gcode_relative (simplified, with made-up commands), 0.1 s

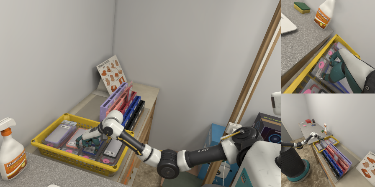R 666 -237 947, 1 2 -100, 100 8 1, 40, tips 15 18 125, 21 42 64, 3 105 124, -10 38 59, -21 38 54. Base. Camera 385 428 1650, 10 -89 -45, -98 -17 13

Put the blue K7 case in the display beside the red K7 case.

G91 G1 X0.2 Y-1.4 Z6.3 A3.2 B-0.4 C0.2 S25.3
